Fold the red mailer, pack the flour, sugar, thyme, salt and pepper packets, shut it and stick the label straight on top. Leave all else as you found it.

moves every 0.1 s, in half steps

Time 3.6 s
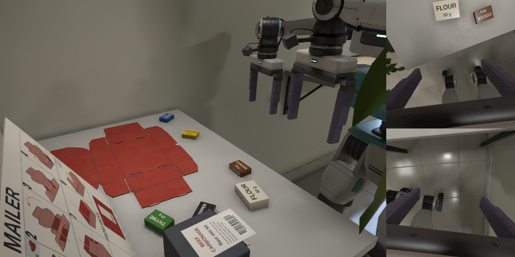C525 R564585481500600500468500595128e581526553 L573567396500600500468500595128e619509337

L500500500500500500460
L482502482500500500460
L451504457500500500460
L431508439
L427508435
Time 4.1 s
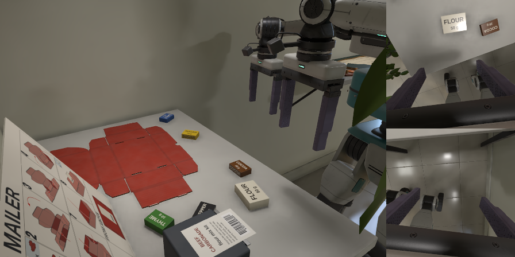C525 R564585480500600500468500595128e581526553 L562568387501600501468500595098e618510338

L427506435498500502460
L427506435498500502460
L427508435498500502477
L427508435
L429506439
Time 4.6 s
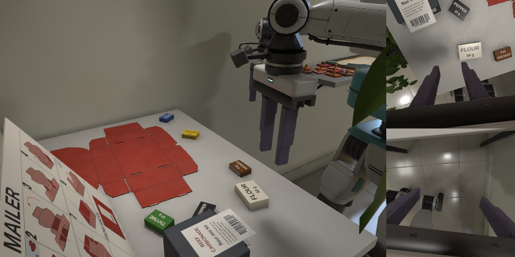C525 R564585481500600500468500595128e581526553 L543570369501600500468500595046e614511344

L435504443
L451504457
L470502474
L484500488
L494500496
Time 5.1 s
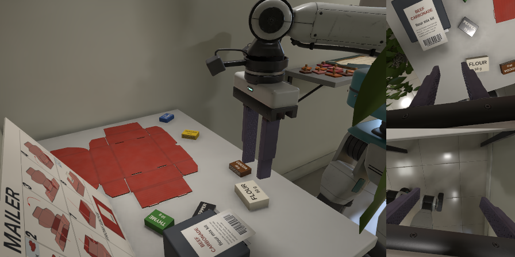C525 R564585481500600500468500595128e581526553 L534571361500600500468500595046e608510354

hold
L500500500500500500500
hold
hold
R500494500 L500494502
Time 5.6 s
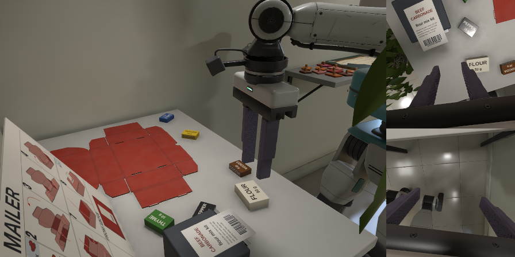C525 R564585481500600500468500595128e581526553 L533571361500600500468500595046e608510354

R500480500e500482500 L500480500e500480498
R500468500e500466500 L500466500e500464498
R500466500e500460500 L500464500e500460498
R502476500e500472500 L500476500e500474500
R500488500
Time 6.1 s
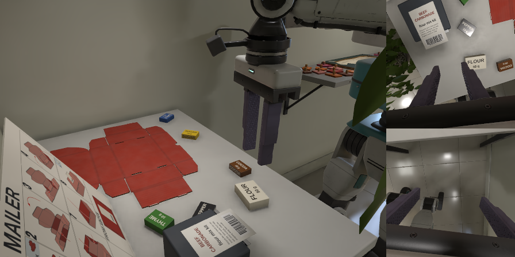C525 R564577480500600500468500595128e581519553 L533563361500600500468500595046e608503354

hold
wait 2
R500500500
hold
R492500496500504502500
R478498486498512504500
